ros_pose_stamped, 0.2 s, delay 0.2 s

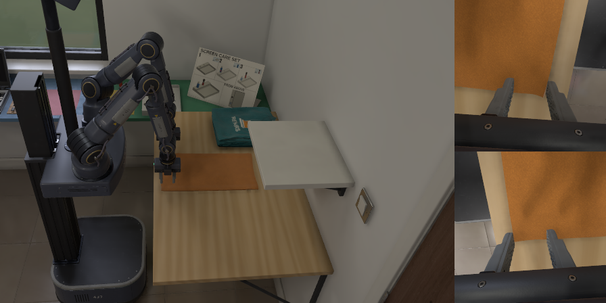R 361 -99 851, 0 5 -100, 100 0 0, 43. L 369 108 850, -1 -6 -100, -100 0 1, 43. Base. Camera 337 -1443 2172, 16 75 -64, 99 -13 9
right_pose: {position: {x: 0.3614, y: -0.0994, z: 0.8513}, orientation: {x: -0.709, y: -0.705, z: -0.017, w: 0.019}}
right_gripper: {position: 0.0428}
left_pose: {position: {x: 0.3689, y: 0.1080, z: 0.8501}, orientation: {x: 0.706, y: -0.708, z: 0.018, w: 0.023}}
left_gripper: {position: 0.0430}
base: {forward: 0.0000, left: 0.0000, turn_left: 0.000}

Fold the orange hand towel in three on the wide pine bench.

right_pose: {position: {x: 0.3579, y: -0.0996, z: 0.8206}, orientation: {x: -0.709, y: -0.705, z: -0.017, w: 0.019}}
left_pose: {position: {x: 0.3670, y: 0.1092, z: 0.8205}, orientation: {x: 0.705, y: -0.708, z: 0.018, w: 0.023}}
base: {forward: 0.0001, left: 0.0000, turn_left: 0.000}
